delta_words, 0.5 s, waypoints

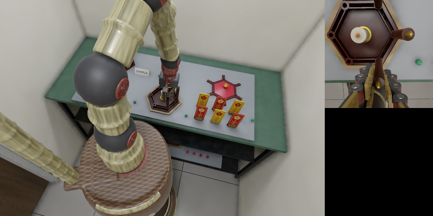R 46 888 632, 0 100 0, 98 0 -21, 16. Base. Camera 1039, 1 84 54, 100 -2 0

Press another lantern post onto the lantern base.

R down 2 away 1 tipaway 0 close 16 B500500500
